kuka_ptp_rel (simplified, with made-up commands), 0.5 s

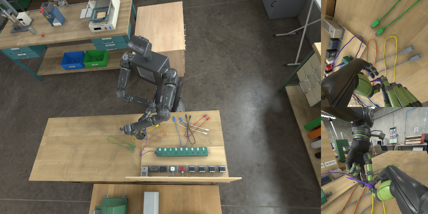R joints 64 -8 -106 90 -4 -101 155, 472 153 80, 64 43 -64, 72 -63 30, 0, tips 16 37 124, 16 57 126, 7 45 63, -10 43 56, -22 42 51. L joints 82 22 -89 65 81 -106 61, 490 169 95, -74 3 -67, -61 -42 67, 23, tips 15 -28 124, 24 -66 126, 6 -65 125, -10 -40 66, -21 -39 60. Torso joints 465. Base. Camera 704 710 1492, -31 -34 -89, -51 85 -15

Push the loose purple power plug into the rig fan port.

L: PTP_REL {A1 -0.11, A2 0.19, A3 -0.02, A4 0.26, A5 -0.04, A6 0.08, A7 0.08}
L: GRIP(6.5)
L: SET_thumb({thumb_x 0.1, thumb_y -1.7, thumb_z 0.0})
L: SET_index({index_x 0.1, index_y 7.7, index_z 0.2})
L: SET_middle({middle_x 1.0, middle_y 6.1, middle_z 0.2})
